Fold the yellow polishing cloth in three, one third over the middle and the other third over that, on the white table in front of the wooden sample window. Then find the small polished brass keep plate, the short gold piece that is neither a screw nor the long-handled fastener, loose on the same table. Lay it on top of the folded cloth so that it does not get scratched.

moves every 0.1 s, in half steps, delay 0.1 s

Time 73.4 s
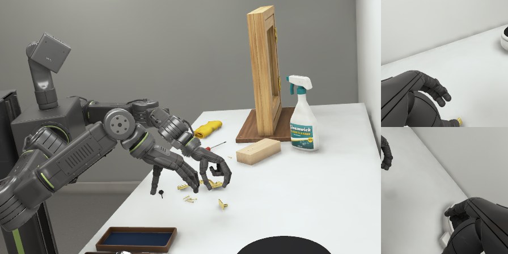C516 R475607492500600500600500499081t513490603i518589604m503590605r489590602l476588586e386596476 L500632544505593463400505500028t513481604i520440605m506440605r492466556l482467550e447595632

hold
hold
L496510502t500499500m500501500
L497522504
L497536504t500495499i500502500m500502499r500500499
L500544504t500499500i500501500m500501500r499500500
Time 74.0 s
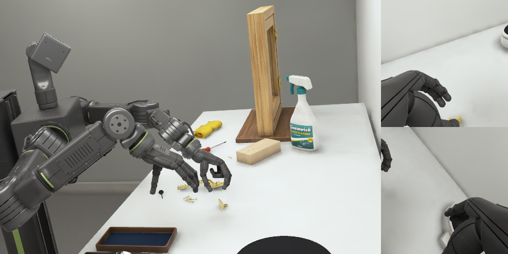C516 R475607492500600500600500499081t513490603i518589604m503590605r489590602l476588586e386596476 L500634544505593463400505500027t513480604i520440605m506441605r492466556l482467550e447596632

L499544503t500501500
L499540503t500500501i500502500m500502500
L496534502t500497500i500504500m500505500
L496528502t500496500i500504500r501500500
L496518502t500495500i500504500m500505500
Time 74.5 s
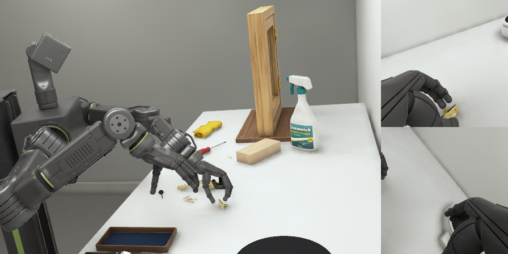C516 R475607492500600500600500499081t513490603i518589604m503590605r489590602l476588586e386596476 L500643544505593463400505500019t513477604i520445605m506446605r491466556l482467550e446602632

Lt500496500i500504500m500505500
Lt500496500i500505500m500505500
Lt500496500i500505500m500505500
Lt500496500i500505500m500505500
Lt500496500i500505500m500505500
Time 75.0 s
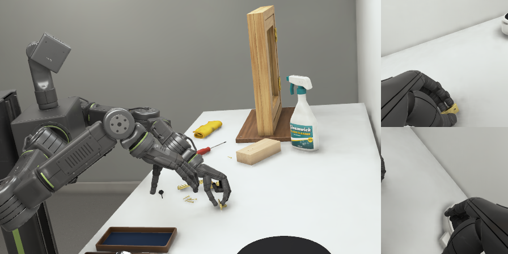C516 R475607492500600500600500499081t513490603i518589604m503590605r489590602l476588586e386596476 L500645544505593463400505500005t513471604i520452605m506453605r492466555l482467550e446603632

Lt500496500i500505500m500505500
Lt500495500i500505500
Lt500496499i499502499m499502499
Lt501490496i499504498m499504497r500500498l500500499
Lt501485494i498506497m499506496l501500498
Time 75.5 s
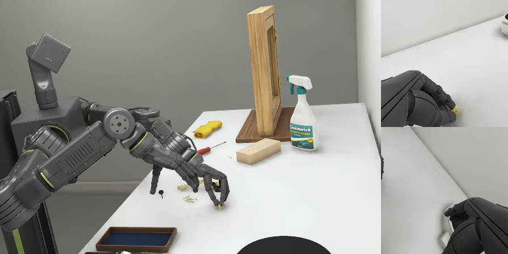C516 R475607492500600500600500499081t513490603i518589604m503590605r489590602l476588586e386596476 L500645544505593463400505500000t513468605i520455606m505456605r492466555l482467549e446603632

Lt501485494r500500497
L499490503t501485494i498507497m500508496l501500498
L499482503i499507497r500500498l500500498e501486497
L498468501m499508496r500500498l500500498e502476499
L496458502t501490496i499504498m498506497r500500498l500500498
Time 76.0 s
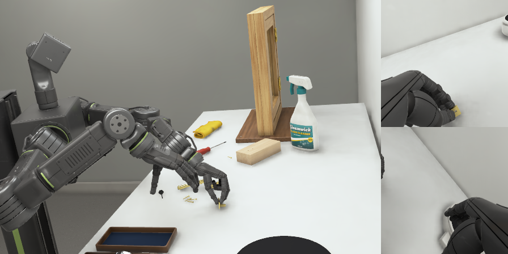C516 R475607492500600500600500499081t513490603i518589604m503590605r489590602l476588586e386596476 L500643544505593463400505500000t513467604i520456605m507456605r492466552l483467546e446602632

L496450502r500500498
L496450502t501490497r499500498l500499498
L496456502r499500498
L497466504
hold
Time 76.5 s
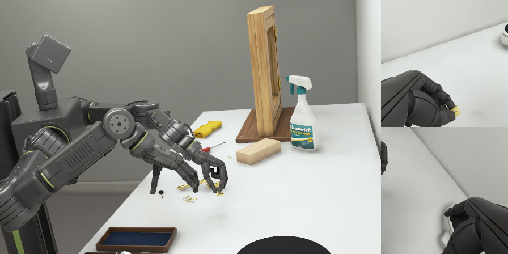C516 R475607492500600500600500499081t513490603i518589604m503590605r489590602l476588586e386596476 L500633544505593463400505500000t513467604i519455605m505456605r491466549l482466544e447596633

L499490503r500499499l500499499
L498496501
hold
hold
hold
L496494513r500499499
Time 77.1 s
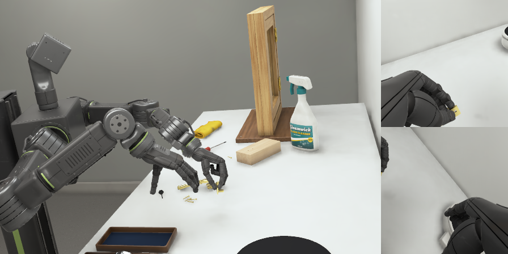C516 R475607492500600500600500499081t513490603i518589604m503590605r489590602l476588586e386596476 L500632544505593463400505500000t513467604i519455605m505456605r491466548l482465543e447596632

L492490529
L490484550
L488478572e520478573
Re500498500 L484472594e520462598
L481468611t501488495i499506498m499507496r500499500e515460612
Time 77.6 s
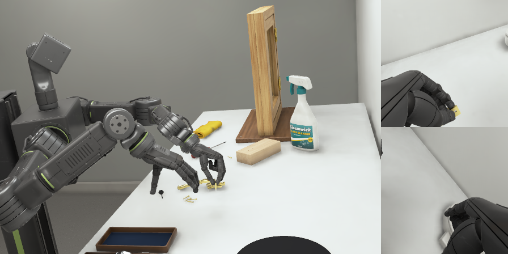C516 R475607492500600501600500499081t513490603i518589604m503590605r489590602l476588586e386596476 L499630553505593463400506500000t513467604i519455605m505456605r492465547l482465543e450593645

Re500494500 L480468626t501486495i499507498m499508496e506472628
L482472634e499482627
Re500494500 L486478638t501486494e490490632
L487484640e480496630
R498498501 L492490640e470498628
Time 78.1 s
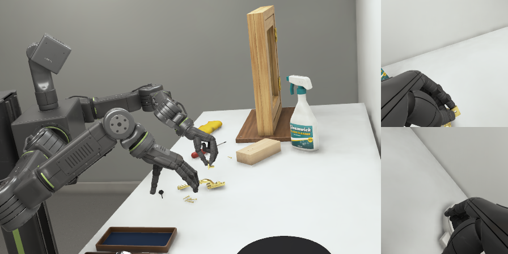C516 R475607492500600501600500499081t513490603i518589604m503590605r489590602l476588586e386596476 L496624579505592462400506500000t512467604i520455606m505457605r492464547l482465543e449589673

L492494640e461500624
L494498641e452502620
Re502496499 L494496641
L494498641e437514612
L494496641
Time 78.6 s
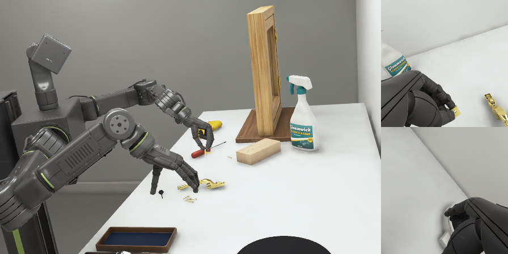C516 R475607492500600501600500499081t513490603i518589604m503590605r489590602l476588586e386596476 L495623609505592462400506500000t512467604i520455606m505457605r492464547l482465543e439589699

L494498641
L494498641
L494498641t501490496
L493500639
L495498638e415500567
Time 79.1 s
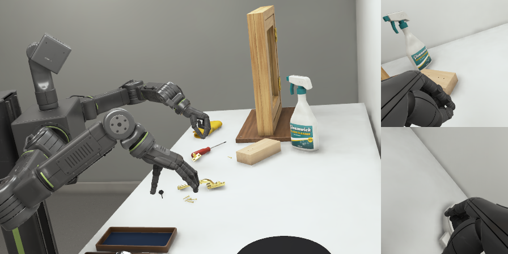C516 R475607492500600501600500499081t513490603i518589604m503590605r489590602l476588586e386596476 L494623638505593462400505500000t513462602i520457605m504460604r492464547l482465543e422592718

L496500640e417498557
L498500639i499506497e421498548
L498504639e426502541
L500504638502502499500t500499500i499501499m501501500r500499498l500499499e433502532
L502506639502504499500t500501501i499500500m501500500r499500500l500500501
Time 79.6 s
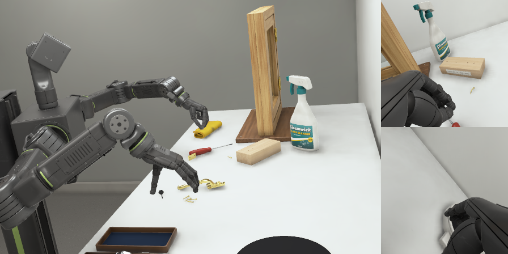C516 R475607492500600500600500499081t513490603i518589604m503590605r489590602l476588586e386595476 L493623667505593462400505501000t513462602i520458604m504460604r492464547l482465543e405592728

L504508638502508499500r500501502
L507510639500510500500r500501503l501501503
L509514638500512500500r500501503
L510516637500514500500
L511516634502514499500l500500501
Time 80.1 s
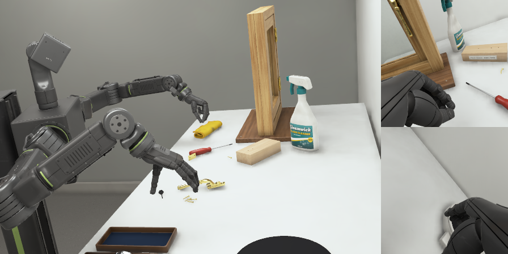C516 R475607492500600500600500499081t513490603i518589604m503590605r489590602l476588586e386595476 L495626697502592462400505507000t513464604i520456605m506458605r492465550l482466545e398594731

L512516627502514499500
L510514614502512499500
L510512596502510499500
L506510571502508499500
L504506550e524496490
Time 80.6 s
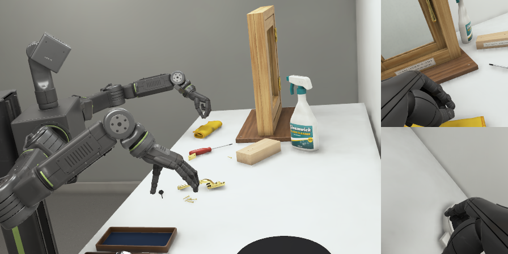C516 R475607492500600500600500499081t513490603i518589604m503590605r489590602l476588586e386595476 L497629720499592462401505516000t513464604i520456605m506458605r491465550l482466546e402596729

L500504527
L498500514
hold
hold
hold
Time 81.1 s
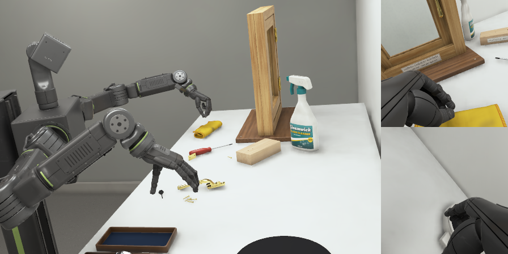C516 R475607492500600500600500499081t513490603i518589604m503590605r489590602l476588586e386595476 L497630727498593462402505518000t513464604i520456605m506458605r491465550l482466546e405595728

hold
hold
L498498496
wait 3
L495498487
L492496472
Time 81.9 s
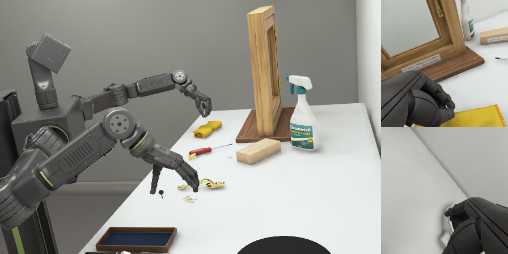C516 R475607492500600500600500499081t513490603i518589604m503590605r489590602l476588586e386595476 L497630726498593463402505518000t513464604i520456605m506458605r491465550l482466546e405595728

L488492450
L482488431
L478486406
L472484386500502500500r500500501
L469486372504504500500t499500500i500501500m499500500l500500501
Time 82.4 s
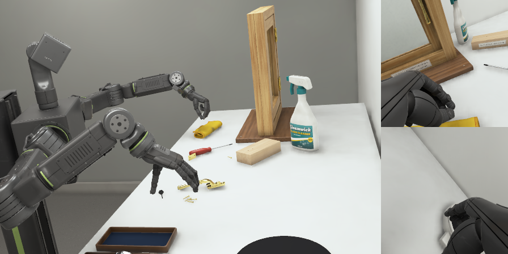C516 R475607492500600500600500499081t513490603i518589604m503590605r489590602l476588586e386595476 L494628710498593463402505518000t513464604i520456605m506458605r491465550l482466546e398595730

L468490365511506499500t500502500i500498500m500497500r500501503
L469496363519508497500t499508500i501493500m500491500l501502503
L468500361523512497500t500504500i500497500m500495500r500501503e516490496
L467502359527512495500t500508501i500493501m500492501l501501502e533488490
L468504361527514495500t500504501i500496501m500496501r500500502l500500501e545488483
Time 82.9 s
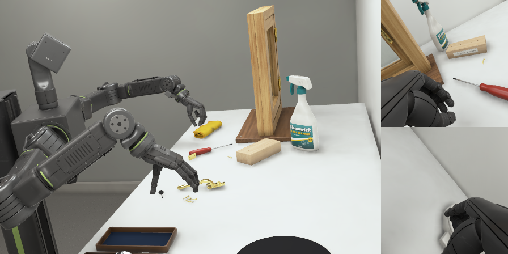C516 R475607492500600500600500499081t513490603i518589604m503590605r489590602l476588586e386595476 L489627685498597474403504523005t513470604i520452605m505452605r492466554l482468549e398594731

L467504364527512495500t500509500i500492500m500492500
L469504367525512496500t500502500i500498500m500498500l500500501
L472504382523510497500t500506500i500494500m500494500
L474504398521510496500t500502500i500498500m500498500
L481504424514508497500t500505500i500495500m500495500
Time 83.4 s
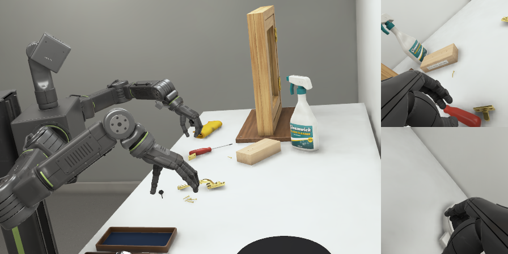C516 R475607492500600500600500499081t513490603i518589604m503590605r489590602l476588586e386595476 L482629655500600495405501533023t513478604i520443606m505443605r492466556l482468550e413592724

L486502447511506499500t500504500
L491500471
hold
hold
L496500502
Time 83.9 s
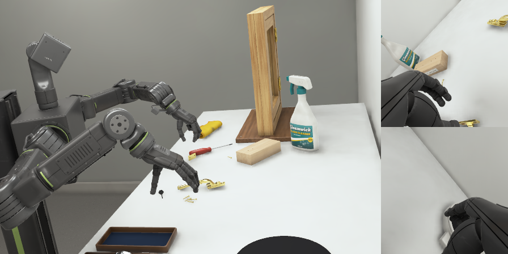C516 R475607492500600500600500499081t513490603i518589604m503590605r489590602l476588586e386595476 L481629648500600500406500535030t512482604i520440606m505440605r492466556l482468550e418591720

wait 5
L497500504
hold
hold
hold
L498504501500506500500t500499500
L498510501499514498500i500502500m500501500
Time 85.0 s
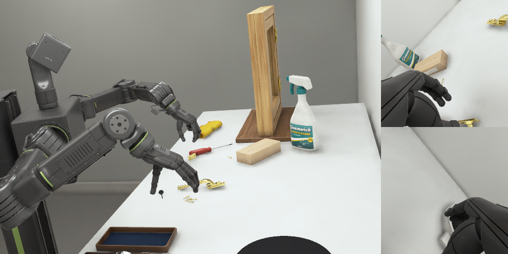C516 R475607492500600500600500499081t513490603i518589604m503590605r489590602l476588586e386595476 L481629649500600500406500535030t512482604i520440606m505440605r492466556l482468550e418591721

L496518502499526498500t500498500m500502500e492504506
L496522502499534498500t500497500i500503500m500503500e489504510
L494526501500538500500t500495499i500504499m500502499
L494528501500540500500t500498500i500502500m500502500
L494530501500542500500t500498500i500502500m500502500
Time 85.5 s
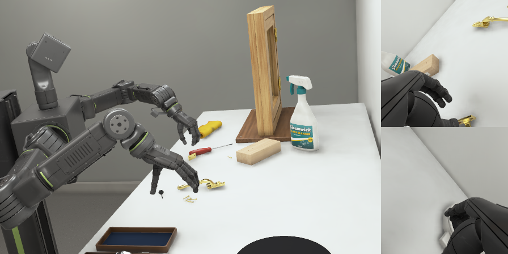C516 R475607492500600500600500499081t513490603i518589604m503590605r489590602l476588586e386595476 L480634649500600500416500554022t513478604i520444605m505443605r492466556l482468550e416593722

L496528500500540500500t501494499i499504499m500504499r500500498l500499498
L496528500500532500500t500499500i500501500m500501500r500500499l500499500
L496526502500522500500i500499500r500500501
L496528502r500500501
L496528502t500499500i500503500m500502500
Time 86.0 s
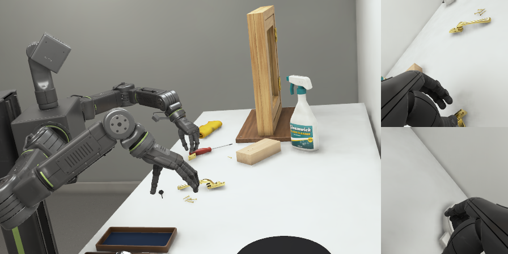C516 R475607492500600500600500499081t513490603i518589604m503590605r489590602l476588586e386595476 L480640648500600500431500573018t513476604i520445605m505445605r492466555l482467550e415596722

L498528501500502500500t500496500i500505500m500505500
L498526501i500505500
L498518501t500497500i500505500m500505500
Lt500497500i500505500m500505500
Lt500497500i500506500m500505500
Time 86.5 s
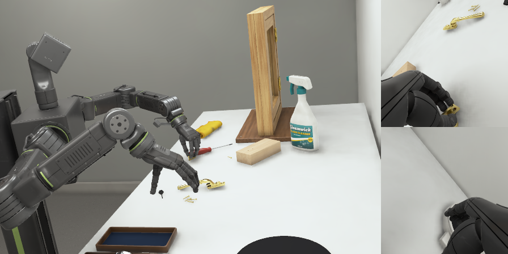C516 R475607492500600500600500499081t513490603i518589604m503590605r489590602l476588586e386595476 L480645649500600500432500574008t513472604i520451606m505451605r492466556l482467550e415598722

Lt499497500i500506500m500505500
Lt499497501m500505500
Lt500498500
Lt501495498i499504498m500502498
Lt502488495i498506497m499504496r500500498l501500498
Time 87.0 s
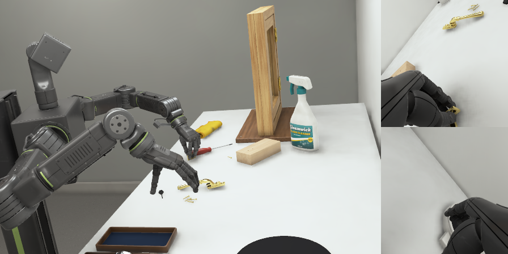C516 R475607492500600500600500499081t513490603i518589604m503590605r489590602l476588586e386595476 L479645649500600500432500574001t513470605i520457606m505456606r492466556l482467550e415598722

Lt502483493i498507497m499506496
L498498501t502485494r500500497l501500498
L498490501i498508497m500507497l500500498
L498482501r500500498l500500498
L498468501r500500498l500500498
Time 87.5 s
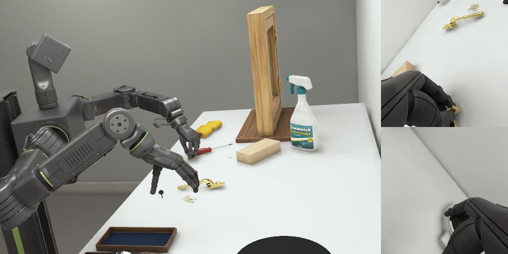C516 R475607492500600500600500499081t513490603i518589604m503590605r489590602l476588586e386595476 L480645649500600500432500574000t513468604i521458605m505456605r492466552l482467547e415597722

L498458501
L498452501r500500498l500499498
L498452501
L498458501r500499498l500499498
L498466501
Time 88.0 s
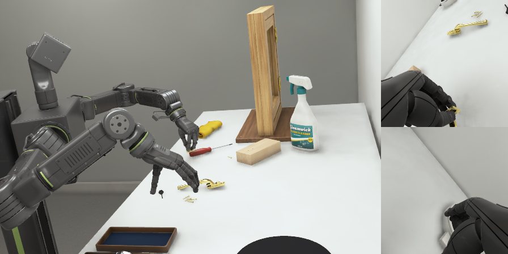C516 R475607492500600500600500499081t513490603i518589604m503590605r489590602l476588586e386595476 L479637649500600500432500574000t513468604i521458605m506456605r492467550l482466545e415595722

hold
Lt502485494r500499499
L498496501
hold
hold
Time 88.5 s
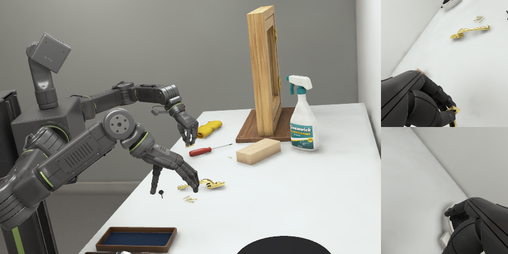C516 R475607492500600500600500499081t513490603i518589604m503590605r489590602l476588586e386595476 L480633648500600500432500574000t513468604i521458605m506456605r492465548l482465543e416593722

Lr500499499
L497498508
L501494520
L504490538e481492512
Re499496498 L508484559e471490517
L512480584e462492522
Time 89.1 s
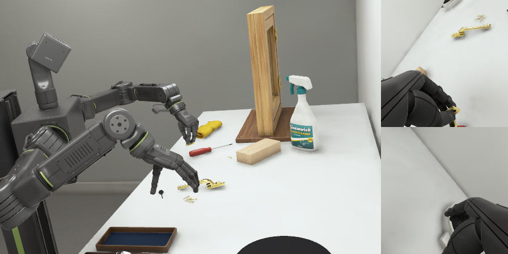C516 R475607492500600500600500499081t513490603i518589604m503590605r489590602l476588586e386595476 L480632652500600500432500574000t513468604i521458605m506456605r492464547l482465543e414593723

L518478608e458498524
L524482623500496500500e458500524
L530488631500490500500e463500519
L534496634500484500500e471500513
L535500633500482500500e478502509
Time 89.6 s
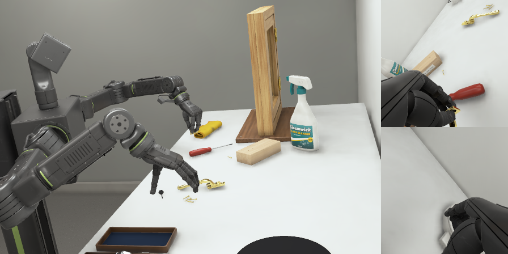C516 R475607492500600500600500499081t513490603i518589604m503590605r489590602l476588586e386595476 L486628679500600500429500571000t513468604i521458605m506456605r492464547l482465543e404592728

L536502634502482499500e488502506
L536504634502482499500e496502502
L538504634502482499500e507502496
L537504632502482499500e517502493
L534504622502484499500e524502490
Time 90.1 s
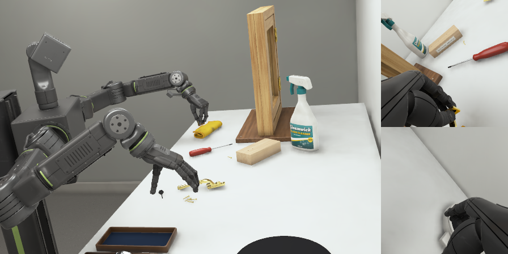C516 R475607492500600500600500499081t513490603i518589604m503590605r489590602l476588586e386595476 L494629707500600499421500561000t513468604i521458605m506456605r492464547l482465543e404593729

L530504606502486499500e528500488
L524502585502488499500
L517500563502490499500
L510500540
L506500520
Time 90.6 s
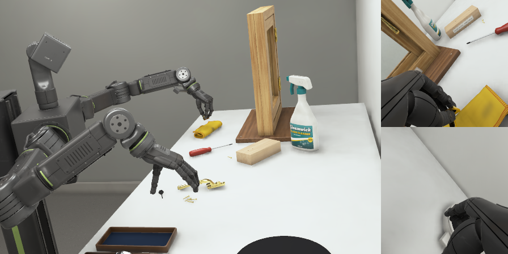C516 R475607492500600500600500499081t513490603i518589604m503590605r489590602l476588586e386595476 L499630725500600499416501554000t513468604i521458605m506456605r492464547l482465543e408593726

hold
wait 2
L497498499
hold
L497504499
L498516501
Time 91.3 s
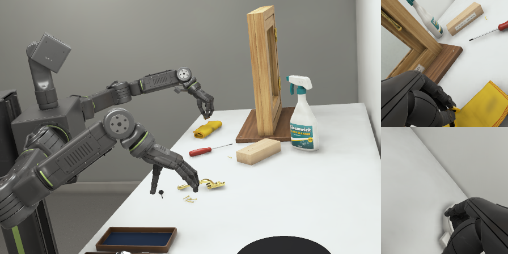C516 R475607492500600500600500499081t513490603i518589604m503590605r489590602l476588586e386595476 L500630726500600500416500554000t513468604i521458605m506456605r492464547l482465543e409593726

L498528501
L498536501
L497536499
L497534499
L497528499
